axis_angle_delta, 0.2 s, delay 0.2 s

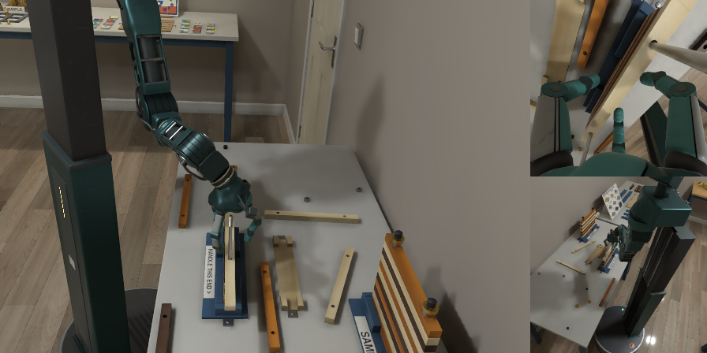R 75 -455 130, 1 -3 -100, -83 56 -3, 70, tips 0 -40 153, 38 22 153, -39 23 153. Base. Camera -486 -1252 864, 55 67 -50, 79 -61 6

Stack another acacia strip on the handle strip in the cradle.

position: 0.0 0.0 0.2; rotation: -0.91 0.33 -0.26 0.1; gripper: 6.4; thumb: 0.0 0.0 0.0; index: -0.3 -0.2 0.0; middle: 0.5 -0.3 0.0
base: 0.0 0.0 0.0
